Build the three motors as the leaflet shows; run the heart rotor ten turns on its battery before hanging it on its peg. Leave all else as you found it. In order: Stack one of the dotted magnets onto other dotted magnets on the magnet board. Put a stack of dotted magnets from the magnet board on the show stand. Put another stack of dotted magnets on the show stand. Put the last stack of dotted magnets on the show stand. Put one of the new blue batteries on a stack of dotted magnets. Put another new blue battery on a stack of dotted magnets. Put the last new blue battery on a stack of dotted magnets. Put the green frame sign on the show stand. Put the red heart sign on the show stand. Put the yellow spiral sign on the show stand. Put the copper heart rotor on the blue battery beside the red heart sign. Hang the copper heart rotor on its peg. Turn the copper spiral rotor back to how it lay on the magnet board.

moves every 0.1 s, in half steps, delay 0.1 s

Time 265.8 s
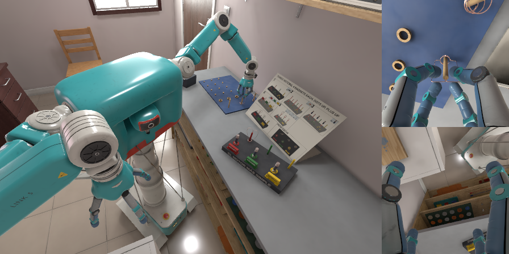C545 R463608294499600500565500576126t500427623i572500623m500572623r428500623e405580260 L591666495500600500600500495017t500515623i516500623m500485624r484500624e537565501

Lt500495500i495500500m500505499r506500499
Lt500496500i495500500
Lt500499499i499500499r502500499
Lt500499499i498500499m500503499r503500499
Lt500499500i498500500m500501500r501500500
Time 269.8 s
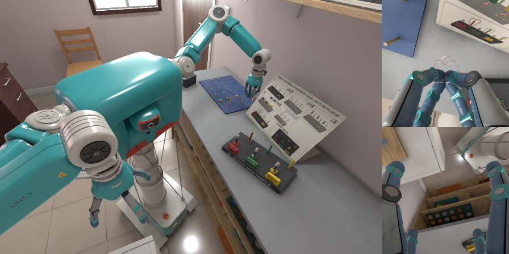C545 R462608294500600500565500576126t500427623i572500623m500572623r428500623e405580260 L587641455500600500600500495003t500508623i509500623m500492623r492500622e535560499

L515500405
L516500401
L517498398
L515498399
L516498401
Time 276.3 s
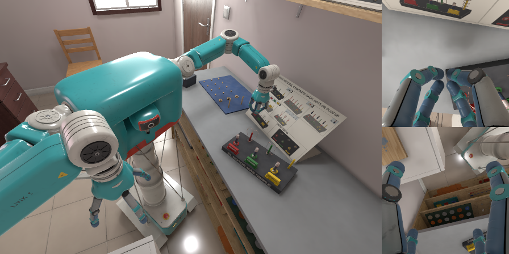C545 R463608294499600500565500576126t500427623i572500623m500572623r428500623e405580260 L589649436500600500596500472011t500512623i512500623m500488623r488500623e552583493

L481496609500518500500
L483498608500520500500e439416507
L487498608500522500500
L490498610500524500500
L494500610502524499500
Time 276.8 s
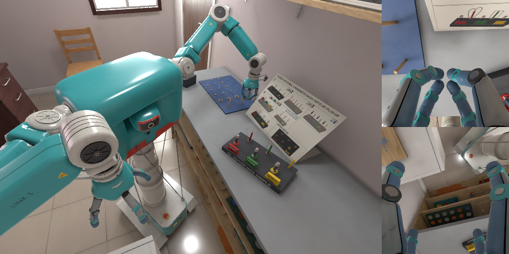C545 R463608294499600500565500576126t500427623i572500623m500572623r428500623e405580260 L585649465500600500589500454011t500512623i512500623m500488623r488500623e535558498

L508504606502526499500
L526506597500526500500
L542508583500522500500
L554508570502520499500
L564510554502518499500
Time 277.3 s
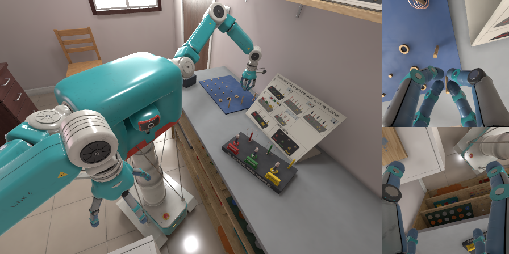C545 R462608294500600500565500576126t500427623i572500623m500572623r428500623e405580260 L591651491500600500577500436011t500512623i512500623m500488623r488500623e531556499

L570510543500514500500
L574510535500512500500
L570510530502512499500
L555508523502510499500
L538504516
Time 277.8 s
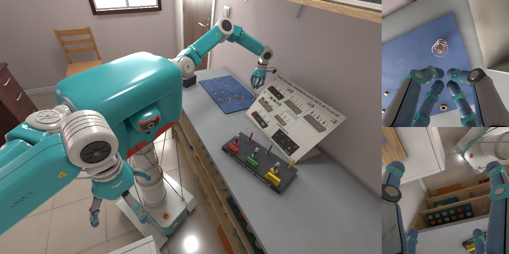C545 R463608294500600500565500576126t500427623i572500623m500572623r428500623e405580260 L610654502500600500568500427011t500512623i512500623m500488623r488500623e543572499

L518500509502502499500
hold
hold
L499502503499490496500
L499510503500478494500
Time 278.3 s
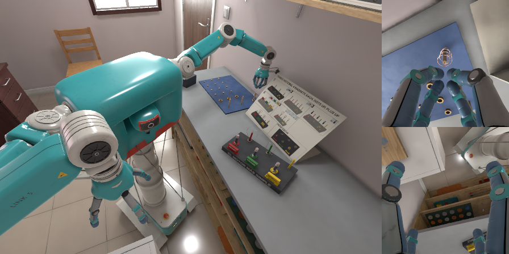C545 R462608294500600500565500576126t500427623i572500623m500572623r428500623e405580260 L614654504500600500567500426011t500512623i512500623m500488623r488500623e546577498

L496512501499470492500
L496512501499468492500
L497512503499468492500
L499514503499468492500
L498514501499468490500
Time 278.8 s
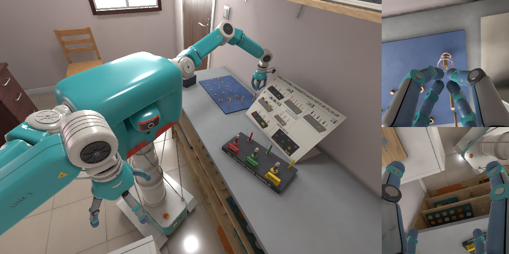C545 R463608294499600500565500576126t500427623i572500623m500572623r428500623e405580260 L614658504507600501585494448011t500512623i512500623m500488623r488500623e545575499

L496516501499470490500
L496516501498480494500
L498518501499488496500
L500520500
L501518502
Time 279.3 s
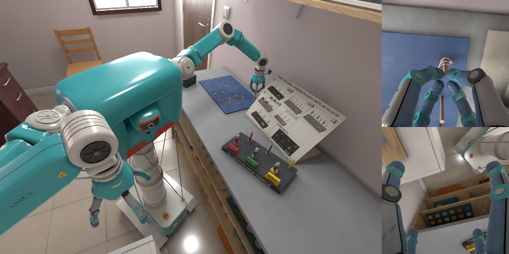C545 R463608294499600500565500576126t500427623i572500623m500572623r428500623e405580260 L613664504513599502593488467011t500512623i512500623m500488623r488500623e544575499

L499510503
hold
hold
hold
Lt500499500i498500499m500502499r502500500
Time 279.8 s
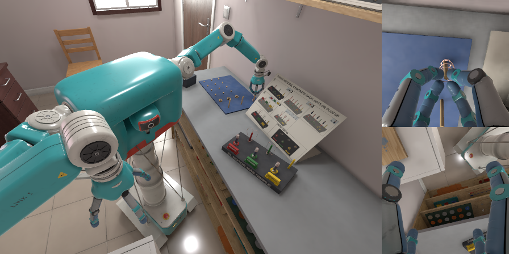C545 R462608294500600500565500576126t500427623i572500623m500572623r428500623e405580260 L613666504513599502593488466011t500512623i512500623m500488623r488500623e545576499

Li497500499m500503499r502500500
Li498500499m500502499r501500499
Lt500499499i498500499m500502499r501500499
Lt500497500i499500500m500501500r502500500
Lt500499500i499500500m500501500r501500500
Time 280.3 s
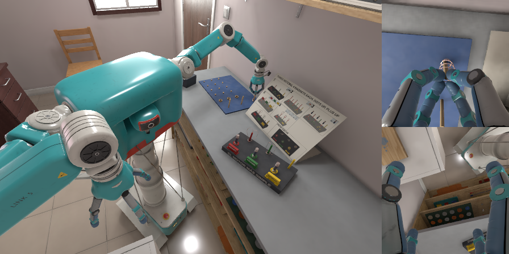C545 R462608294499600500565500576126t500427623i572500623m500572623r428500623e405580260 L613666504513599502593488466007t500511623i510500622m500491622r490500622e545576499

Lr501500500
Lt500499500i499500500m500501500r502500500
hold
hold
Lm500501499
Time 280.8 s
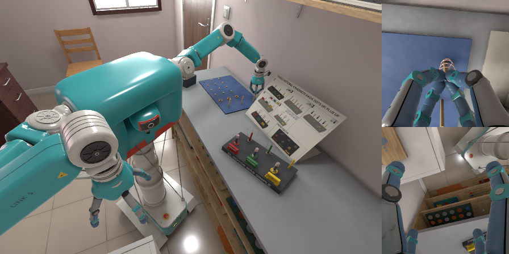C545 R462608294499600500565500576126t500427623i572500623m500572623r428500623e405580260 L614666504513599502593488466005t500509623i509500623m500491623r491500623e545576499

Lt500499499i499500499m500502499
hold
L500494500
L500490500i499500500
L500486500
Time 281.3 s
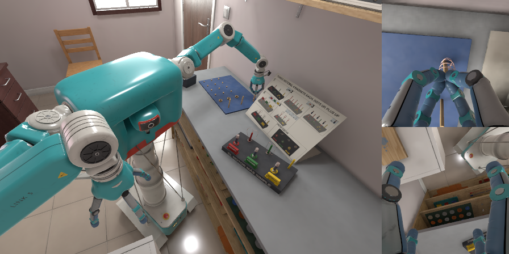C545 R463608294499600500565500576126t500427623i572500623m500572623r428500623e405580260 L614665504513599502593488466004t500509623i509500622m500492622r491500623e545576499

L500480500503500501500r502500499
L500476500504500501500
L501476497506500500500t500499500
L501480497
L500490500503500501500
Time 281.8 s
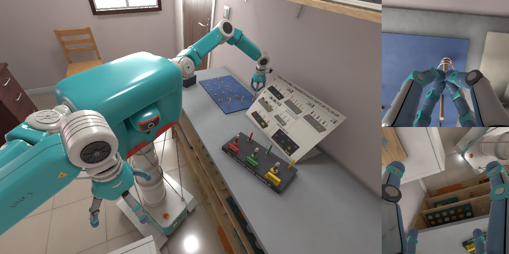C545 R462608294499600500565500576126t500427623i572500623m500572623r428500623e405580260 L614660504513599505593489466004t500509623i509500623m500492622r492500623e544574499

Lt500501500m500500501
Lt500500501i500500501r499500501
L498494505r499500500
L489488517499500503500t500499500
L481484530498500505500
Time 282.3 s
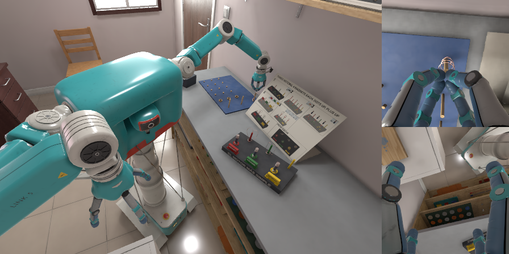C545 R463608294499600500565500576126t500427623i572500623m500572623r428500623e405580260 L614659505512599506594490466005t500509624i509500623m500491624r491500623e543573499

L480486533496500508500
L483492529496500508500r501500500
L485498524498500505500
L485508524498500505500
L481530530498500505500
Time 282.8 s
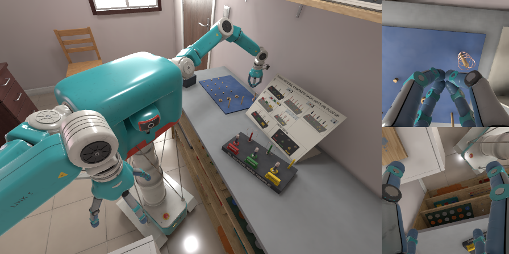C545 R463608294499600500565500576126t500427623i572500623m500572623r428500623e405580260 L609658512506600503594495466005t500509623i509500624m500491624r491500623e542572500

L478556535496500508500
L478572535496500508500
L482576528498500505500
L487564517499500503500
L491550512
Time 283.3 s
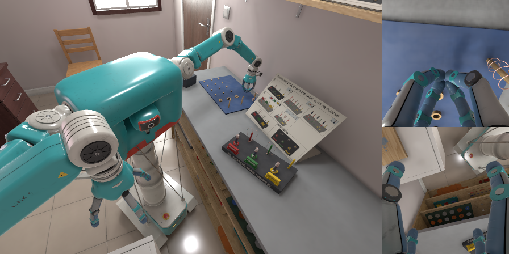C545 R463608294500600500565500576126t500427623i572500623m500572623r428500623e405580260 L604675520501600500594499466005t500509623i509500624m500491624r491500623e546582500

L496538506
L498528501
L500512500
hold
hold
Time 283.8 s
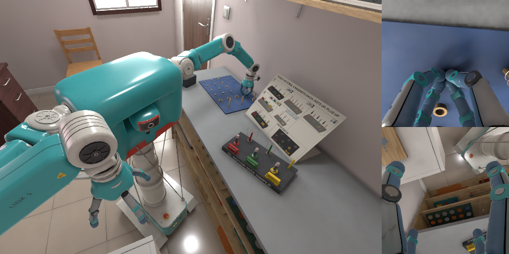C545 R462608294500600500565500576126t500427623i572500623m500572623r428500623e405580260 L603682521501600500594499466004t500509623i508500623m500491623r491500623e547588500

L500486500
L501464497t500503500i504500500m500496500r497500500
L507436489
L510418481501500497500r497500500
L516408473501500496500
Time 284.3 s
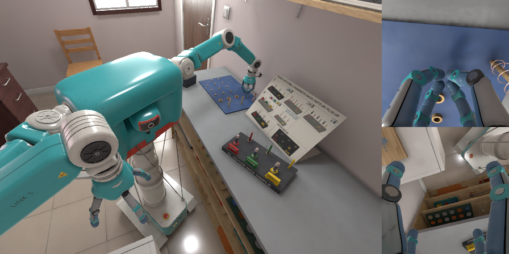C545 R462608294499600500565500576126t500427623i572500623m500572623r428500623e405580260 L604673519501600500594499466009t500511623i511500623m500489623r489500623e546583500

L522406465501500496500
L529424450502500493500
L534452441504500492500
L529476450502500493500
L520492465501500496500
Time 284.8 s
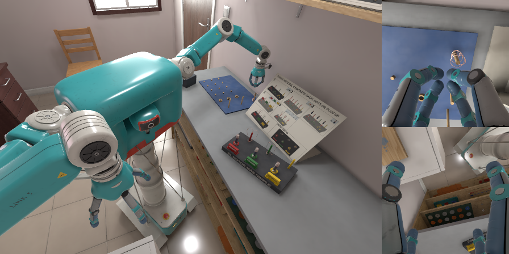C545 R462608294500600500565500576126t500427623i572500623m500572623r428500623e405580260 L612654507507600503594494466011t500512623i512500623m500487623r488500623e542572499

L509498484
L502498495
hold
hold
L498512501499496496500
L498524501498492494500
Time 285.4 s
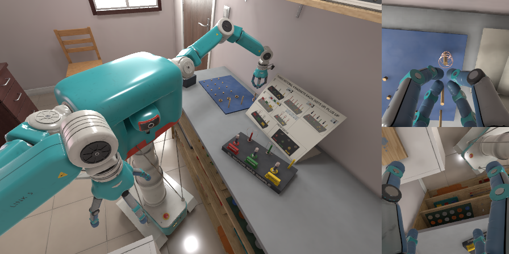C545 R462608294499600500565500576126t500427623i572500623m500572623r428500623e405580260 L613654504508600503594493466011t500512623i512500623m500487623r488500623e543572499

L499532503497490492500
L499534503497490492500
L498530501497492497500
L498522501
L500518500499500498500
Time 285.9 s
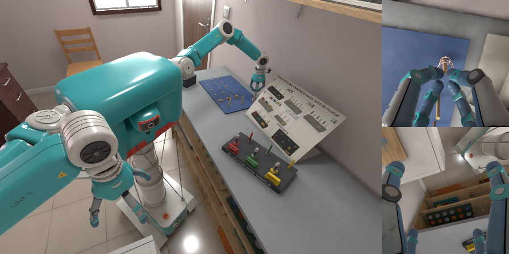C545 R462608294500600500565500576126t500427623i572500623m500572623r428500623e405580260 L613662504513599501596488474011t500512623i512500623m500487623r488500623e544574499

L500514500
L498508501
hold
hold
hold
